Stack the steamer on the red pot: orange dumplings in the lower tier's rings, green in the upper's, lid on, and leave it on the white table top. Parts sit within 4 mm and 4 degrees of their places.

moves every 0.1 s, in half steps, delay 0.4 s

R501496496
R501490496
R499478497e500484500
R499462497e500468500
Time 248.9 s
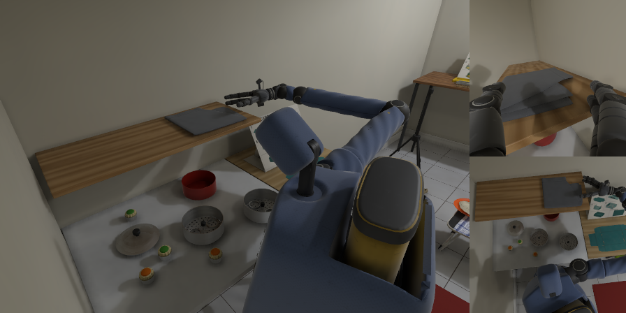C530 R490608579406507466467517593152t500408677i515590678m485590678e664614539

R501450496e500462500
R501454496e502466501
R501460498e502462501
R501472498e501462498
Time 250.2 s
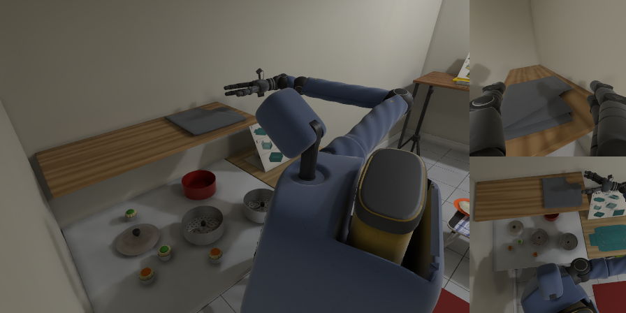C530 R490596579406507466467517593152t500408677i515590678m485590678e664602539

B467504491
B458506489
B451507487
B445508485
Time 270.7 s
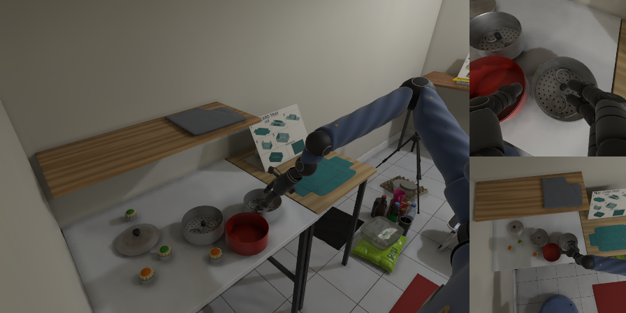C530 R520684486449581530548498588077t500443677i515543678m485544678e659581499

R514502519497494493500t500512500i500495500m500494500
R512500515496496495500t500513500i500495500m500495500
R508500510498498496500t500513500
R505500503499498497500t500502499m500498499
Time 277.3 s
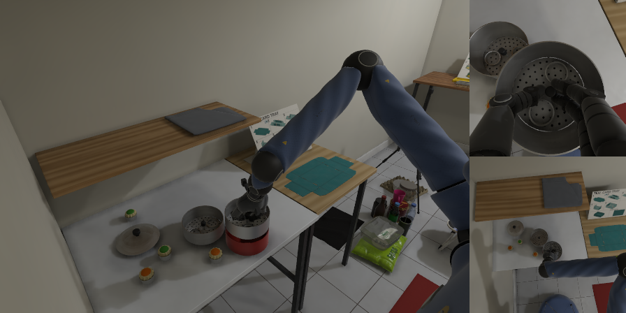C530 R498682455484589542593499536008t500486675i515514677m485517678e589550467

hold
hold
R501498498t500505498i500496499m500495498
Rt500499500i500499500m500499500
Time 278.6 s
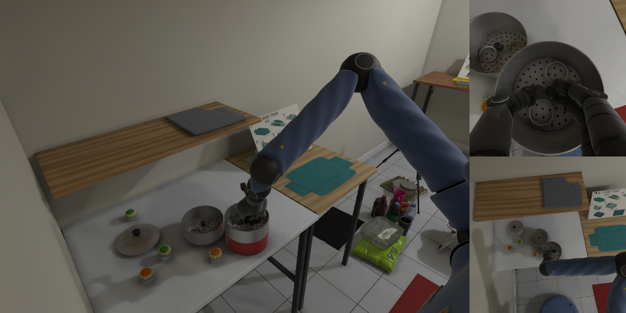C530 R498686455484590541593500536018t500480676i515519678m485522678e588552468

R501462496
R499446497
R498442496
R489448483503502499500t500491500i500509501m500508500
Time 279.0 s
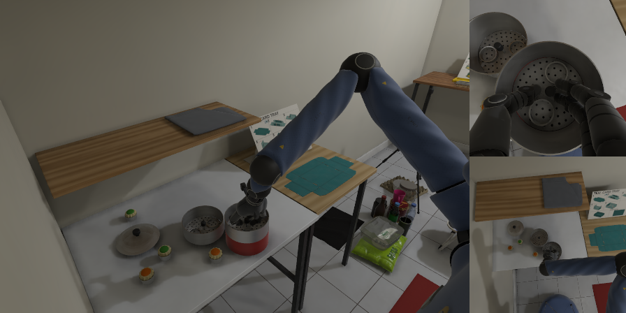C530 R498685455484590541593500536023t500476677i515522678m485523678e589551468

R474458464504508501500t500483500i500517501m500517500e467474459
R458464441504512501500t500480500i500520500m500520500e438476438
R444468425506516499500
R439482419507520500500
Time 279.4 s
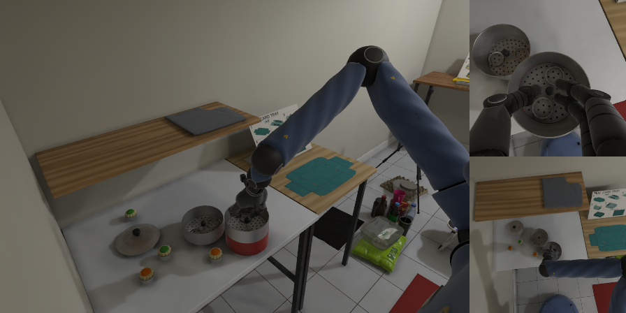C530 R497674454484590541593500536026t500475677i515524678m485524678e592546465

R435502417509524501500i500503500
R438530423509524501500e384528411
R440554434511524502500e386544418
R446570450509522504500e399542414
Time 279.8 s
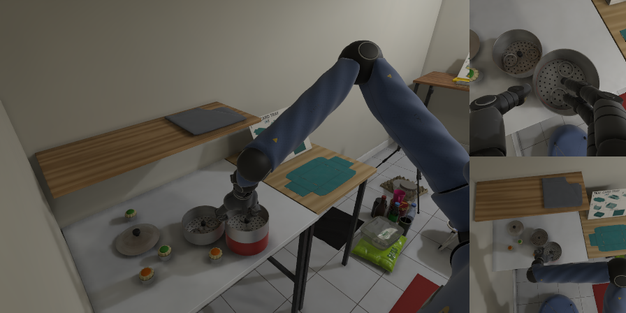C530 R486668439489588546597499525064t500456677i515543678m485543678e576542449

R455580466508518503500e415524396
R468572479506514502500e435516407
R480554487503510502500e455524449
R491532496
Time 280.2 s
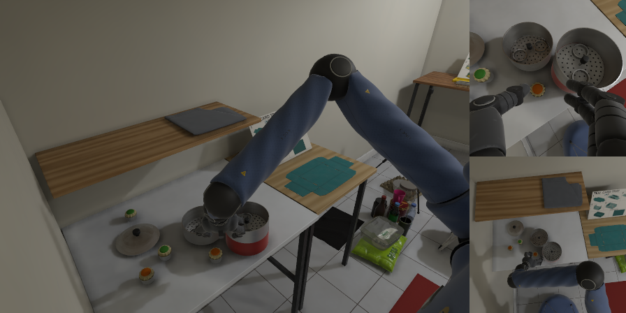C530 R473679426498585553600499506066t500455677i515543678m485544678e552549430

R497512501
hold
R502496497500500500500
hold
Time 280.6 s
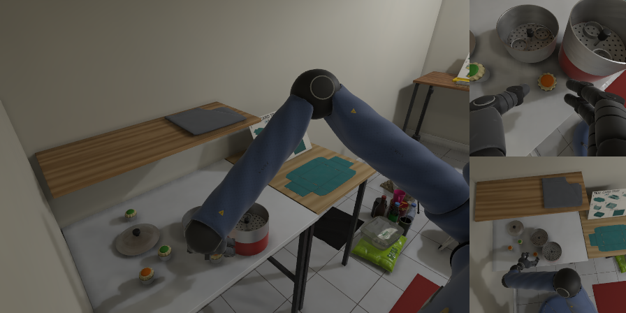C530 R468691423502583555600499498066t500455677i515543678m485544678e541553416

hold
hold
hold
R501498498
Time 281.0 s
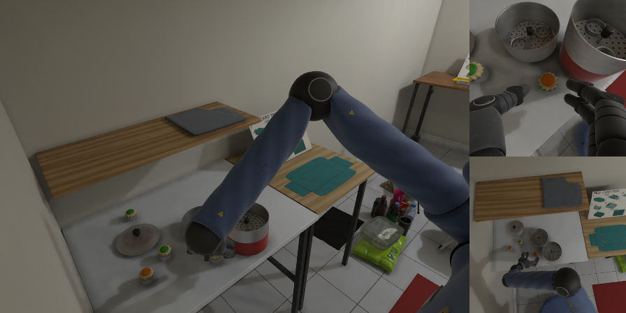C530 R468692423502583555600499498066t500455677i515543678m485544678e541553416

R502500501
hold
R501498498
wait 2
R501510510
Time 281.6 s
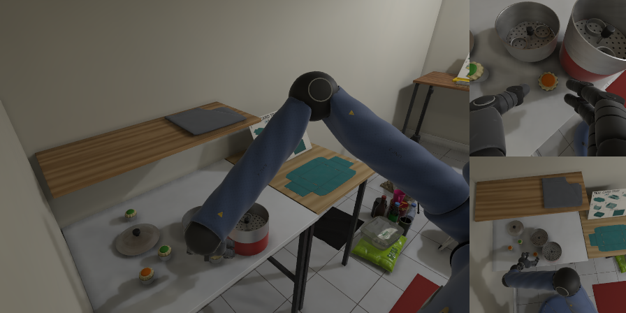C530 R468692423502583555600499498066t500455677i515543678m485544678e541553417

R500524522
R500538529501500503500
R500544529t500504500i500496500m500496500
R500540522t500512500i500488500m500488500
R500528512t500512500i500488500m500488500
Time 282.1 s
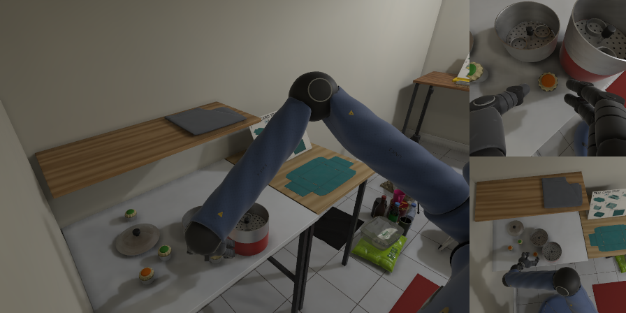C530 R468694425502583555600499498066t500455677i515543678m485544678e541555418

R502514504t500512500i500488500m500488500
Rt500503499i500498499m500498499
Rt500509497i500495498m500494498
Rt500515495i500490497m500490497
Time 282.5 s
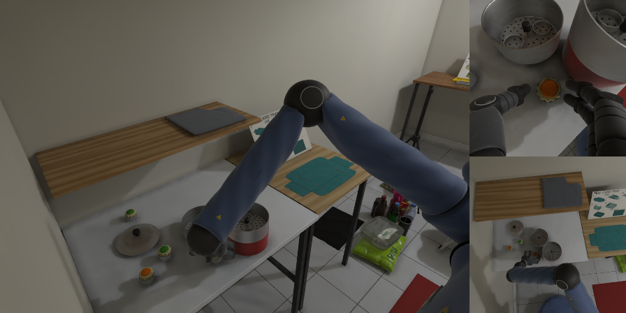C530 R468703431501583555600500498053t500462677i515537678m485537678e538561422

Rt500517495i500487497m500487497
Rt500517495i500486497m500486497
hold
hold
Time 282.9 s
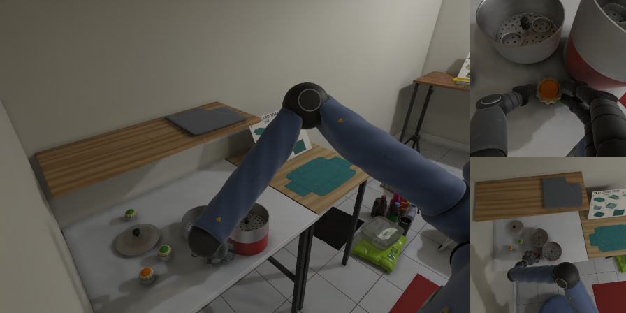C530 R468704431501583555600500498043t500467676i515533678m485533678e538561422

R499474497
R499450497
R498424499500502500500e524458489
R497406501e530448487
R501396506e539444492
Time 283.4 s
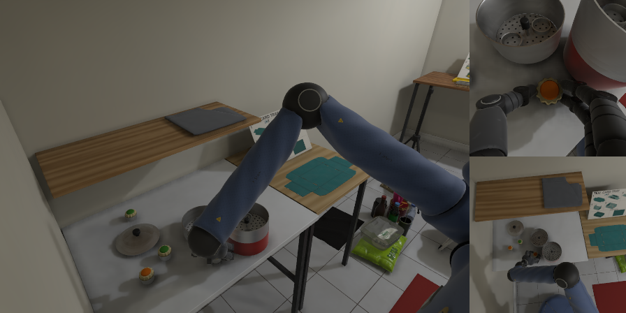C530 R468702431501583555600500498041t500468676i515532678m485532678e539560422

R511400517e545448501
R525410535e554450516
R539422550e560454530
R552440563e563462542
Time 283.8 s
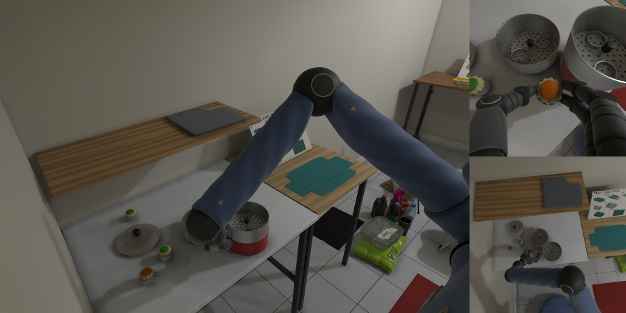C530 R468684432501583555600501497041t500468676i515532678m485532678e547548420

R562460570e565472550
R567480573e561484557
R569498574499502497500e555494558
R565514569e546502557
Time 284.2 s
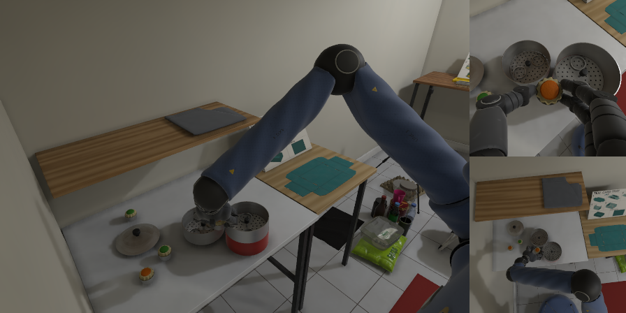C530 R475667442501583555600501498041t500468676i515532678m485532678e561537426

R559522560e540508552
R545522544e527510542
R531518530e516512530
R516508513
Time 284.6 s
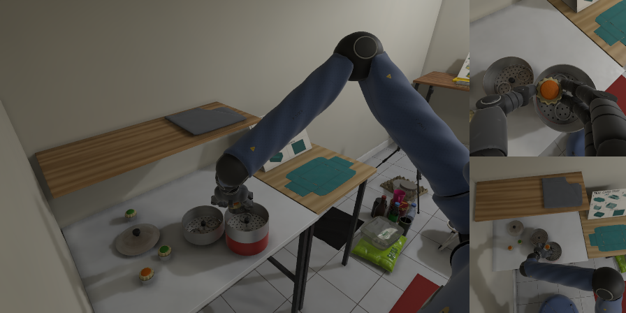C530 R490667459502584555600500497041t500468676i515532678m485532678e574534439

hold
hold
R499496497
hold
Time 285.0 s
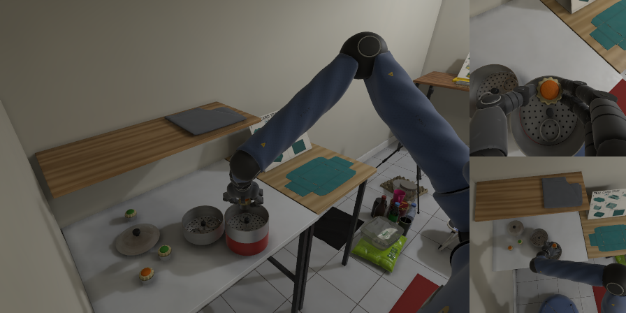C530 R497671466502584555600500497041t500468676i515532678m485532678e579536445

hold
hold
hold
hold
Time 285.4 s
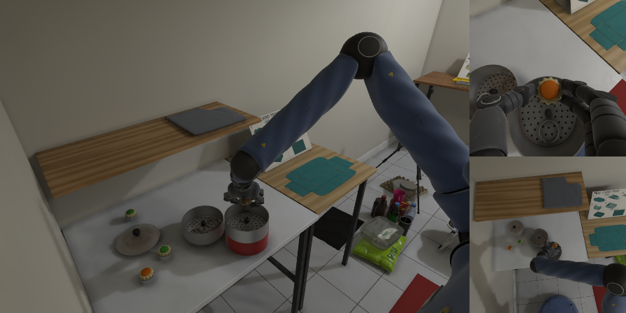C530 R497671466502584555600500497041t500468676i515532678m485532678e579536445

hold
R499496494
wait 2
R501498498
R501502498
R501522496500502500500
R501544496502502501500
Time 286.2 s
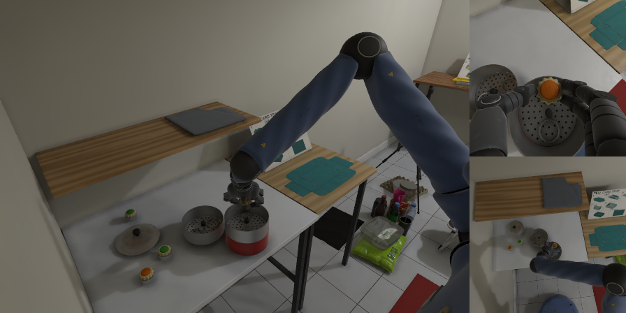C530 R497671466502583555600500497041t500468676i515532678m485532678e579536445

R501556496
R501556496e471534512
R501544496e476528511
R499526497e485520509
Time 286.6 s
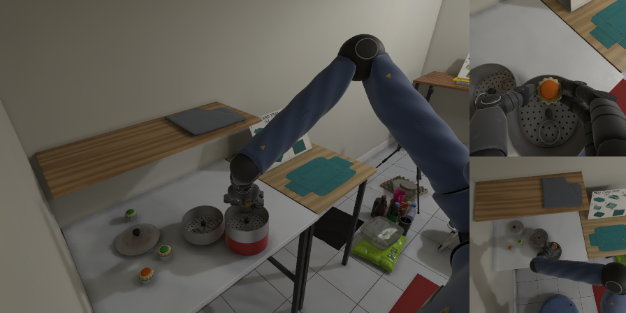C530 R497676466502583555600500496041t500468676i515532678m485532678e576539446

R501512496e493512507
hold
hold
hold
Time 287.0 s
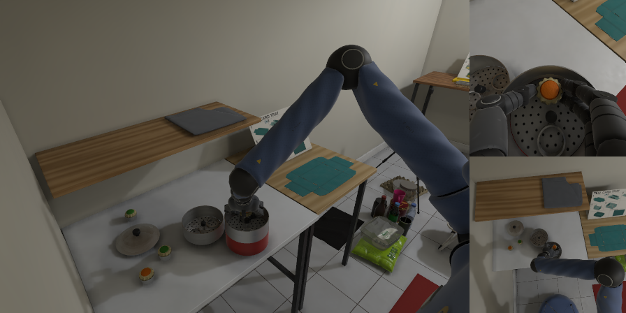C530 R497687466502583555600500496041t500468676i515532678m485532678e571544448

Rt500508498i500493498m500493498
Rt500499500i500499500m500499500
Rt500498500i500501500m500501500
Rt500498500i500503500m500503500
Rt500497500i500504500m500504500
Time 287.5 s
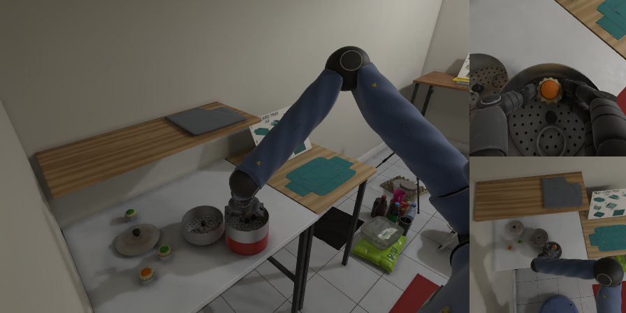C530 R497687466502583555600500496042t500468676i515532678m485532678e571544448

hold
Ri500502500
hold
R499484497t500498500i500501500m500501500
R499462497
R501444498
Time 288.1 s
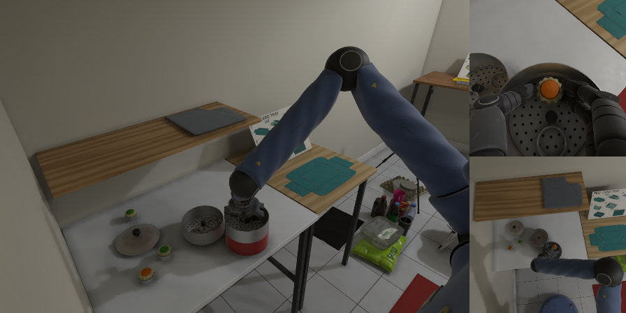C530 R497687466502583555600500496051t500463676i515536678m485537678e571545448

R501438498
R491440492496504502500t500493500i500507500m500506500e523476491
R478452478489510505500e515486495
R463458466485514509500e509496504
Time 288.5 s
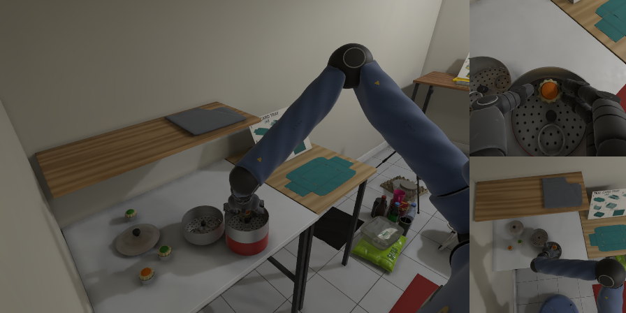C530 R497681466502583555600500496053t500462676i515537678m485537678e574541447

R450460455480518513500e507504512
R444460451476522515500e503510517
R440464449475522517500e500516519
R439472448475522517500e494522520
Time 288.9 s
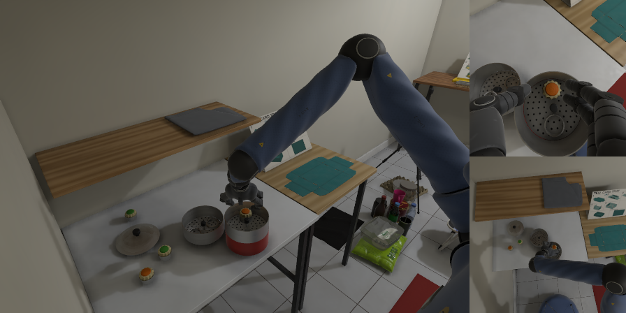C530 R493670462502587549599504490064t500455676i515543678m485542678e578537445

R437484447475522517500e489530524
R432496448475520517500e481540528
R430510449475520517500e476548532
R429522448475522517500e474556536
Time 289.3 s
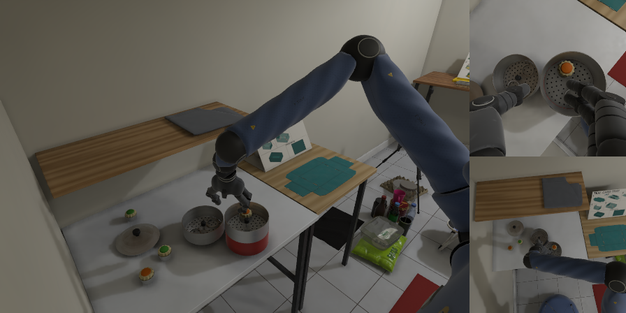C530 R480663451498594533595512472066t500455676i515544678m485543678e578539448

R428530450475522517500e472564539
R428536453475520517500e474570540
R429536455473520518500e477572542
R429536458473522518500e480576542
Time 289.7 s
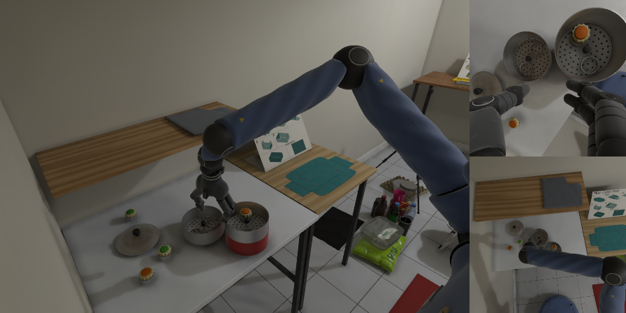C530 R465664439491598516588515454066t500455676i515544678m485543678e573547453

R431536459473522518500e481578540
R432540462473522518500
R430542464475522520500
R432546465475520520500
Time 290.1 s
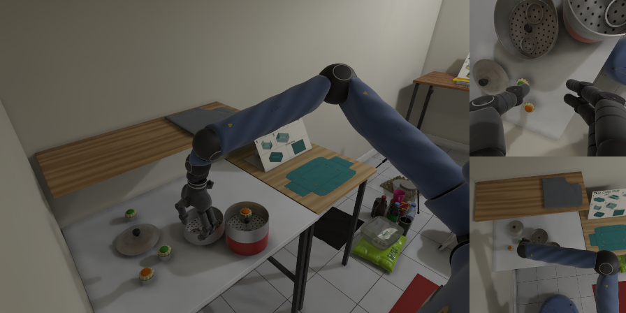C530 R449672430481598499577514438066t500455676i515544678m485543678e568561460

R434548469473520518500
R437546473475522517500
R441544473476522518500
R449538476480518516500e493578524
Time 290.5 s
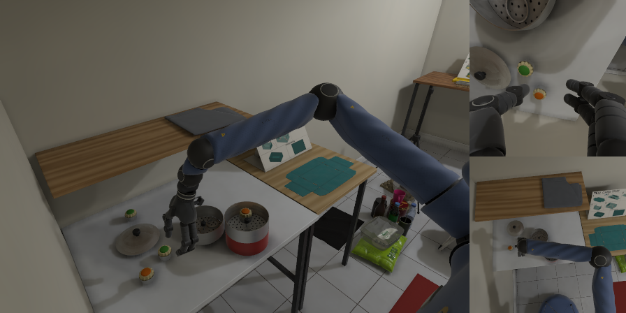C530 R433681422468594485564510424066t500455676i515544678m485543678e563578467

R463528483484514513500e496556517
R477516487490508508500e500540512
R493506493497502505500
hold
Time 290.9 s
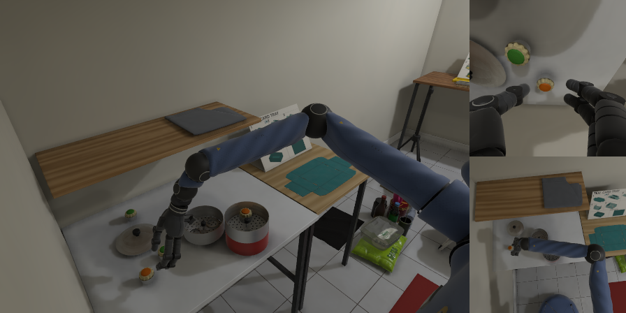C530 R420690417455586475551502414066t500455676i515544678m485543678e560595472

hold
hold
hold
R499498497
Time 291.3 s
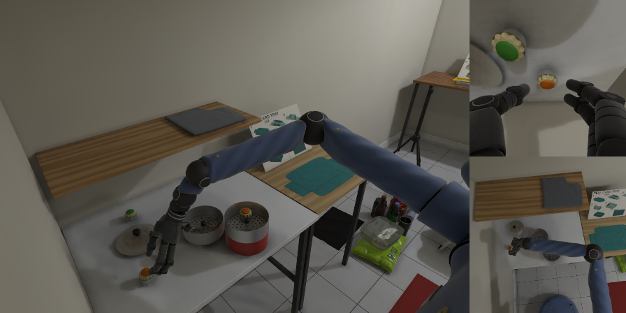C530 R417692416451583473548500412066t500455676i515544678m485543678e560600474

R499500497
R492512497
R483526496
R477538492
R476542489t500504500i500496500m500496500
R483538489t500512500i500488500m500488500
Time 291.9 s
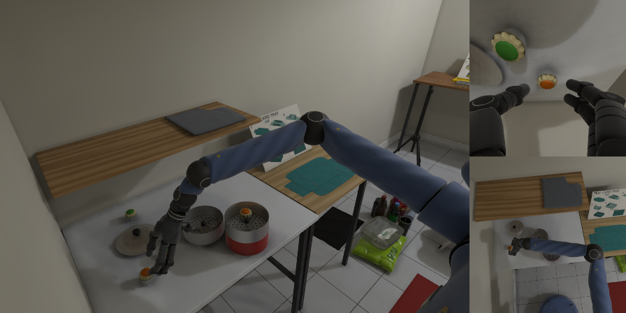C530 R417693416451583473548500412066t500455676i515544678m485543678e560601474

R489528491502502501500
R496514495t500511500i500488500m500488500
Rt500502500i500498500m500498500
Rt500507499i500496499m500495499
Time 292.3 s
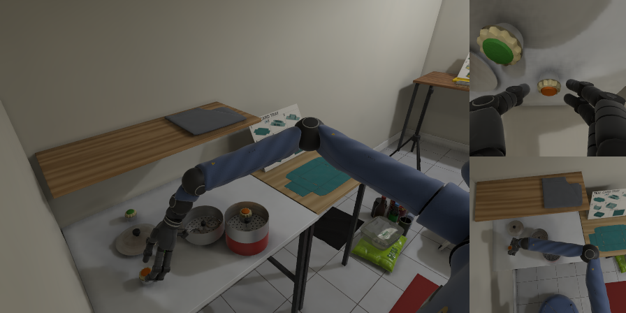C530 R412701415452583473548499412063t500456676i515542678m485541678e555607471

Rt500514496i500492497m500489497
Rt500517495i500489497m500487496
Rt500518495i500487497m500484496
Rt500517495
